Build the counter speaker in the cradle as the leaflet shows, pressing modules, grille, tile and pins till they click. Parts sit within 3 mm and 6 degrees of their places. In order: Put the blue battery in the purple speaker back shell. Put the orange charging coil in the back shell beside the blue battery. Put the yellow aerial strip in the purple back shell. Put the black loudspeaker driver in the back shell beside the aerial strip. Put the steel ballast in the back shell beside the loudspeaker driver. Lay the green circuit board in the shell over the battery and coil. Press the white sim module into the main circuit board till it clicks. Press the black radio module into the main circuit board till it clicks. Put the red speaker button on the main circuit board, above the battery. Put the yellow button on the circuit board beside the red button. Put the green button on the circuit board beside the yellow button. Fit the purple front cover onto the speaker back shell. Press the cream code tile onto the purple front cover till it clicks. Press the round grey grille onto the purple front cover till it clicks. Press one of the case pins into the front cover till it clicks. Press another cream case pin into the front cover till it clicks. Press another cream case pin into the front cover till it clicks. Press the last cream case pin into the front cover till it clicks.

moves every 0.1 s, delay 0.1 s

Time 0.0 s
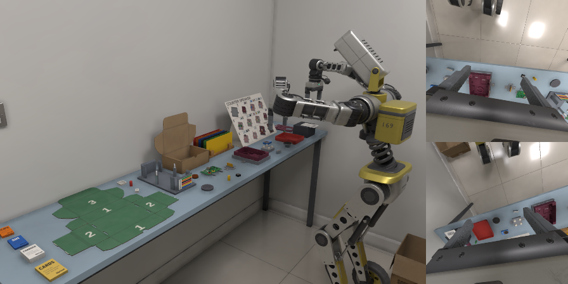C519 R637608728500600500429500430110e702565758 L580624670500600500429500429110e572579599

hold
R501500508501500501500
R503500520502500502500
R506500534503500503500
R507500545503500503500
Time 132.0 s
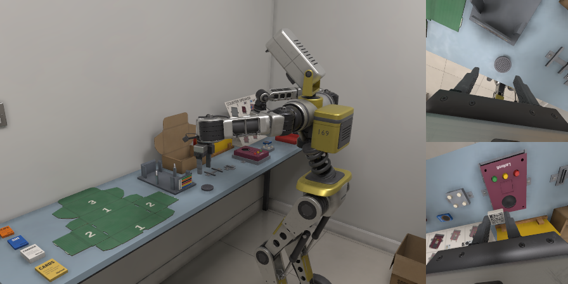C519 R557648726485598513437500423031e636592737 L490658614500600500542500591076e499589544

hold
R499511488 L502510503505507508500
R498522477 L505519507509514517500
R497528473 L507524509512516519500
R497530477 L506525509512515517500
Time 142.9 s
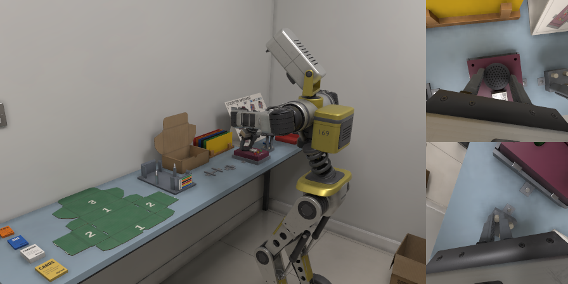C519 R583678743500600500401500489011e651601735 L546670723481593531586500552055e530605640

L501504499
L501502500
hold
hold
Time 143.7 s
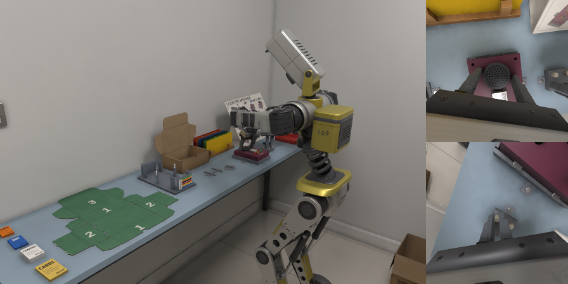C519 R583678744500600500401500489011e651601735 L546670723482594530586500552066e530605641

R500488500 L500490499
R499476500 L498482497
R495465498 L491484485497500499500
R488460494500499500500 L482490471495500497500
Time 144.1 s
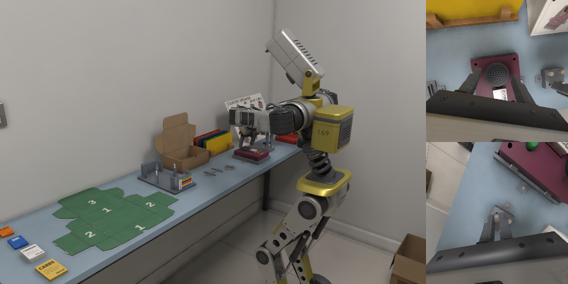C519 R582668743499600500401499489011e652598735 L544665720482594528586501552066e526601639

R475469487500497500500 L475497462494500496500
R463483481500495499500 L472501457493500495500
R455492478500493499500 L472502455492500495500
R452494476500492500500 L472502455491500495500
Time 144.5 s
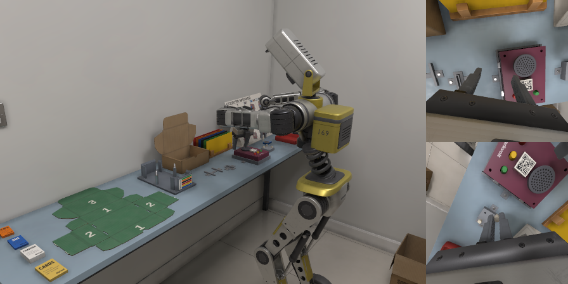C519 R567659736500600500402500482011e639597737 L533664702489598519586500552066e511600626

R452494475500492501500e453497499 L472502455491500495500
R452494476500492501500e452497495 L472502456492500496500e476495467
R452493476500492501500 L472502456492500496500
R453495476500492501500 L473501457492500496500
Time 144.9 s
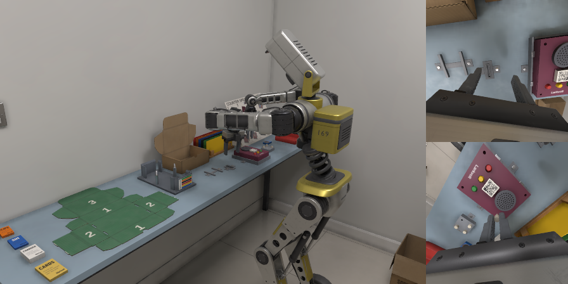C519 R544656724500600500405500469011e618596734 L520665680496600506586500552066e500599611

R460504480500494500500 L478503464493500496500
R468513485500496500500 L484502475495500497500
R482523491 L493501487
R494525497 L498500496
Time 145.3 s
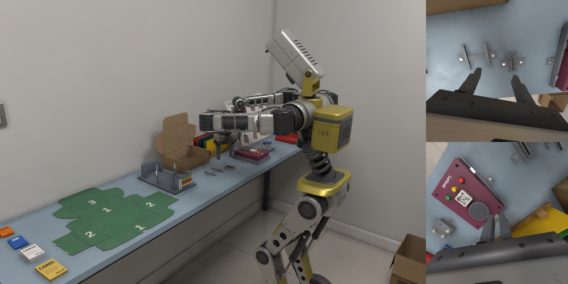C519 R533661718500600499407500464011e604599729 L514665671500600500586500552066e496599602

R499516500
R500506500
hold
hold
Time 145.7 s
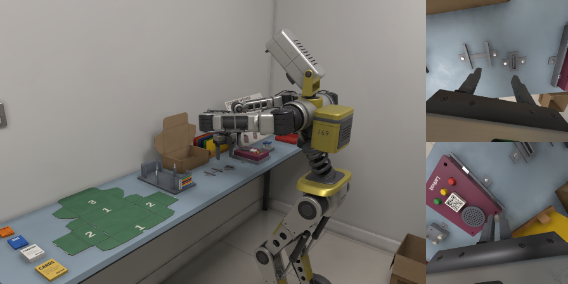C519 R532665718500600500407500464011e603601728 L514665671500600500586500552066e496599602

R502502501
R503503502
R503505501
R501506500
R500507500
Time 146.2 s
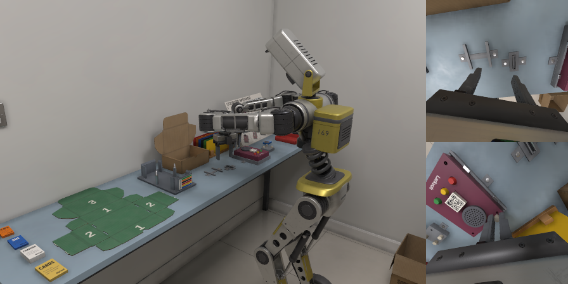C519 R533667718500600500407500464011e604602729 L514665671500600500586500552066e496599602

R500507500
R500505500
hold
hold
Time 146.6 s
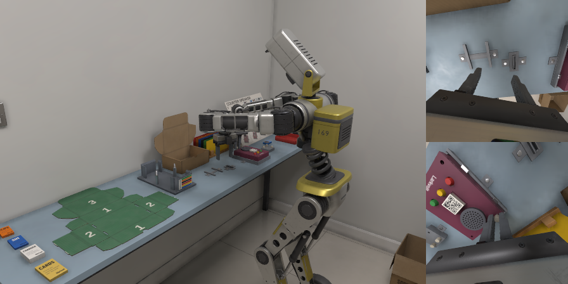C519 R533669718499600500407499464011e604603728 L514665671500600500586500552066e496599602

R500504500
R500507500
R501511501
R502514501500500499500
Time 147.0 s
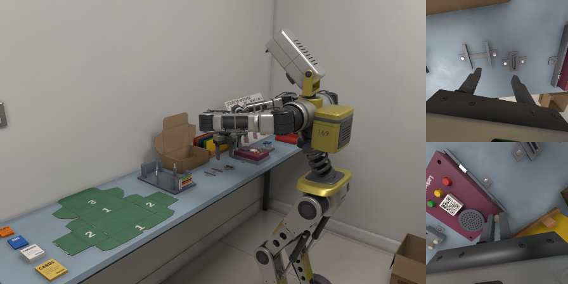C519 R533670718499600499407499464011e604603728 L514665671500600500586500552066e496599602

R502515501
R502515501
R502513501
R502512501
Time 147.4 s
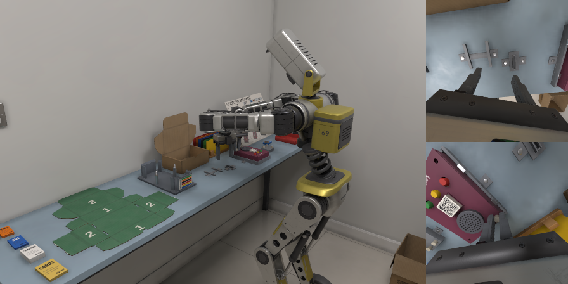C519 R533671718499600500407499464011e603604728 L514665671500600500586500552066e496599602

R502508501
R502504501
R502501501
R502498501
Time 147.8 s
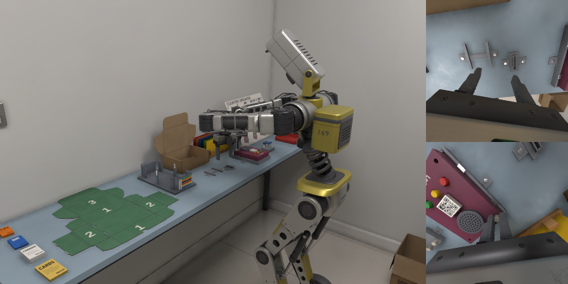C519 R533671718499600500407499464011e603604728 L514666671500600500586500552066e496599602

hold
hold
R502498501500500499511
hold
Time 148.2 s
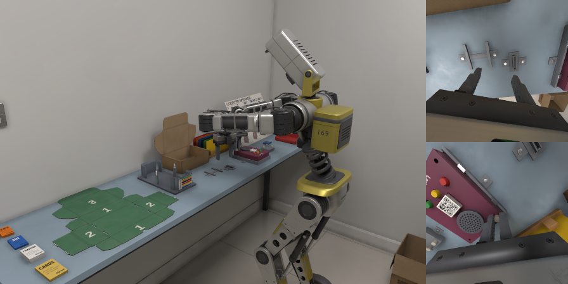C519 R533671718500600499407500463023e604604728 L514665671500600500586500552066e496599602

hold
hold
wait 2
R500498500
R500487500
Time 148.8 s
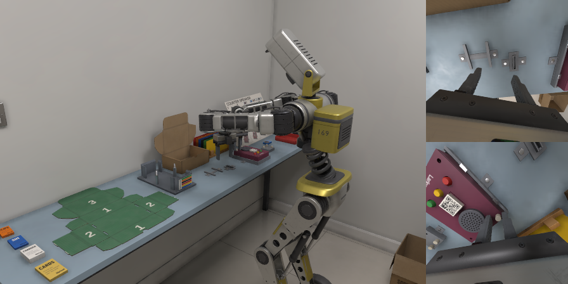C519 R533671718500600499407500464022e604604728 L514665671500600500586500552066e496599602

R503476502500501500500
R513475510501504500500
R524481518500507500504
R535490525500511500500 L500500500
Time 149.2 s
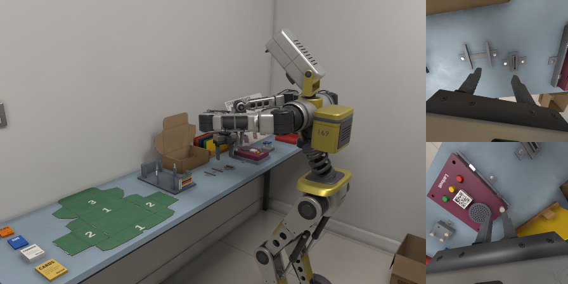C519 R540660724500600500404500471026e610599732 L514665671500600500586500552066e496599602

R542498530500515500500
R545502532500517500500
R545502532500518500500
R544502532500518499500
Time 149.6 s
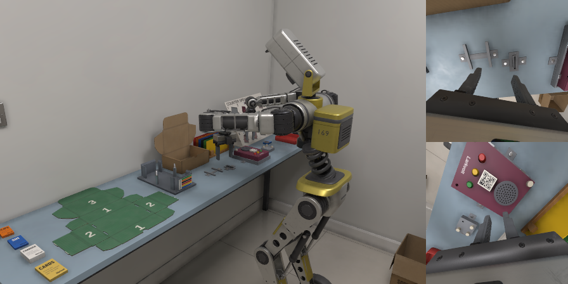C519 R557661736500600500400500493026e629598736 L514665671500600500586500552066e496599602

R543503532500517499500
R539509528500513500500
R531517522500509500500e525501498
R518524513500505500500e512504498
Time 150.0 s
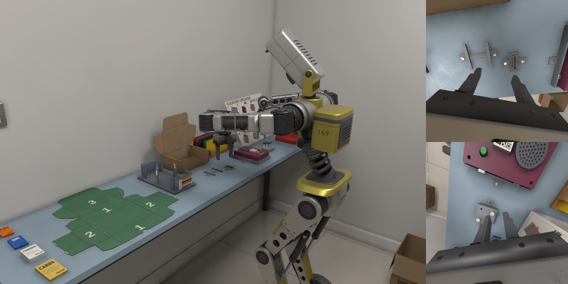C519 R574665748500600500401500513026e644598736 L514665671500600500586500552066e496599602

R507526506500502500500e502506499
R502517502
hold
hold
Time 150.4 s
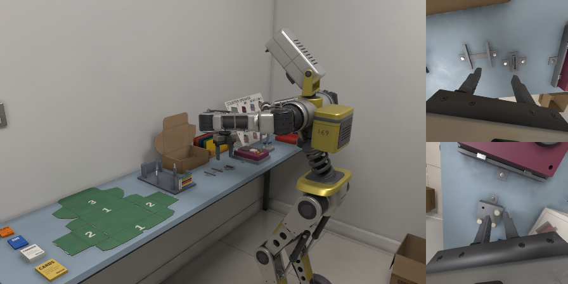C519 R576672750500600500401500515026e645600736 L514665671500600500586500552066e496598602

hold
R499504499
R499508498
R499511498
R499512499
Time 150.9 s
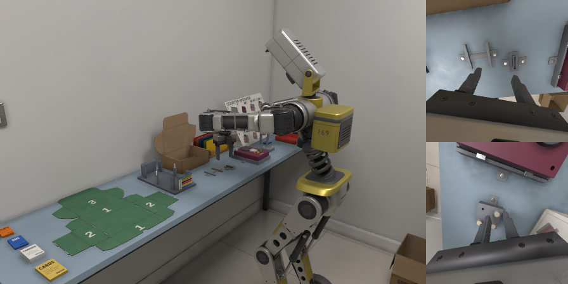C519 R576675749500600500401500515026e644601736 L514665671500600500586500552066e496598602

R500511500
R500507500
R500503500
hold
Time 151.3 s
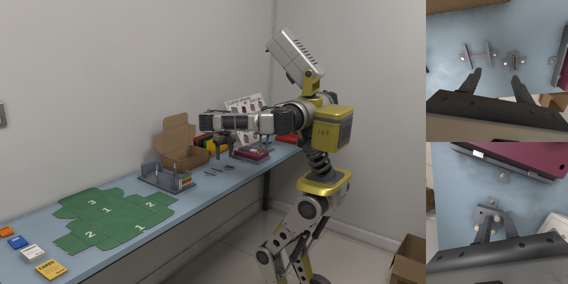C519 R575678749500600500401500515026e643602736 L514665671500600500586500552066e496598602

hold
R500500500500500500474
hold
hold
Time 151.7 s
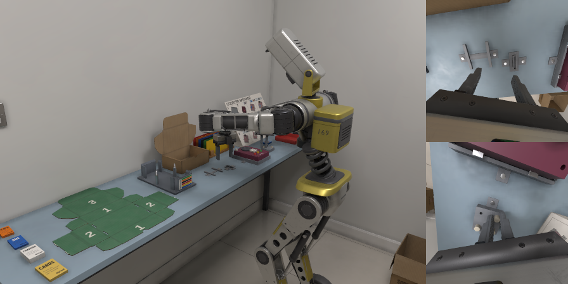C519 R576678749500600500401500515012e643602736 L514665671500600500586500552066e496598602

hold
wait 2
R500488500
R499475500
R495467498
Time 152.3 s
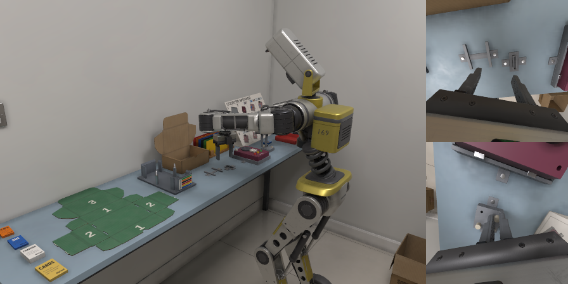C519 R575673749500600500401500515011e644600736 L514665671500600500586500552066e496598602

R490467495500499499500
R477475490500496499500
R463485484500493500500
R456490480500492500500
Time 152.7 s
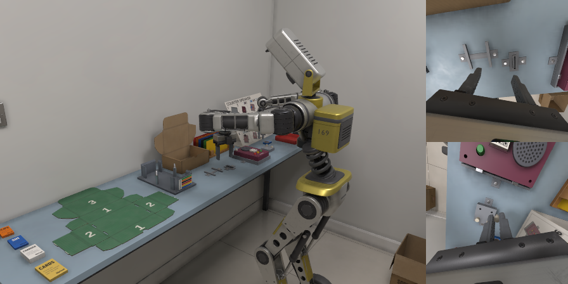C519 R566662745500600500400500509011e637598736 L514665671500600500586500552066e496598602

R455491480500491500500
R461495482500493500500e463498496
R470502486500495501500e472498496
R483513493e483503497
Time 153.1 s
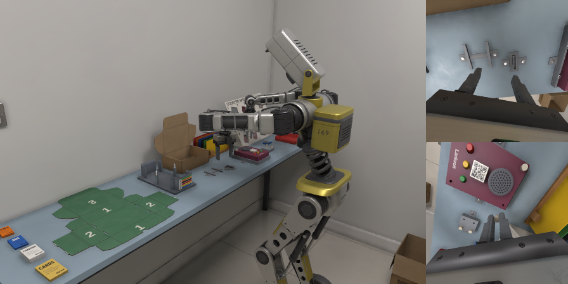C519 R549660737500600500400500499011e621597735 L514665671500600500586500552066e496599602

R494520498500499500500e493510497
R499515499e498509498
Re500501500
hold
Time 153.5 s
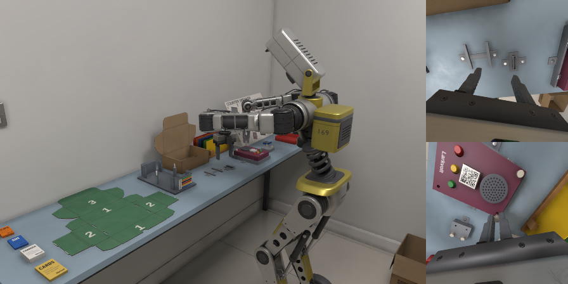C519 R548666736500600500400500498011e619600734 L514666671500600500586500552066e496599602

hold
hold
hold
R500501502
R500502502
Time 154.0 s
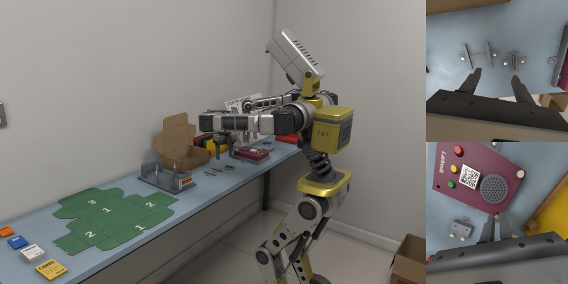C519 R548666736500600500400500498011e619600734 L514665671500600500586500552066e496599602

R500504501
R500505500
R500507500
R500507500
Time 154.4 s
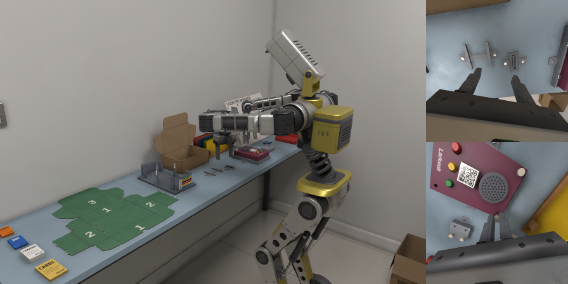C519 R548668737500600500400500498011e618601734 L514665671500600500586500552066e496599602

R501505499
R501502500
hold
R500501500499500500500
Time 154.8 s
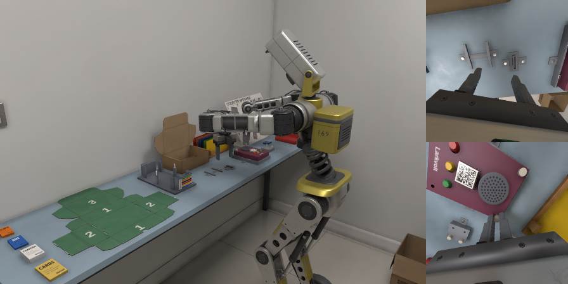C519 R548669737500600500400500498011e618601734 L514665671500600500586500552066e496599602

hold
hold
R500504500
R500507500
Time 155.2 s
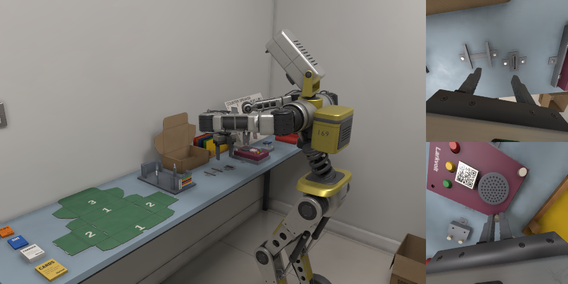C519 R548669737500600499400500498011e618601734 L514665671500600500586500552066e496599602

R501511500
R501513500
R501514501
R502514501
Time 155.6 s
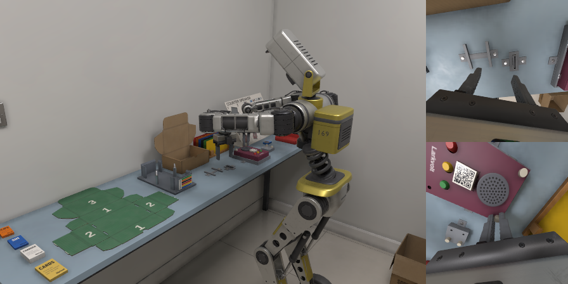C519 R547672736500600499400500498011e618603734 L514665671500600500586500552066e496599602

hold
hold
R502508501
R502504501
R502501501
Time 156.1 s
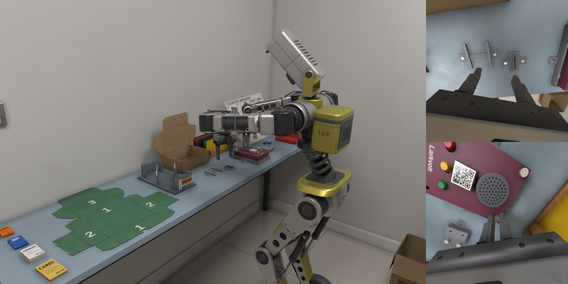C519 R547672736500600500400500498011e618603734 L514665671500600500586500552066e496599602

R501498501
hold
hold
R501498501501500500511
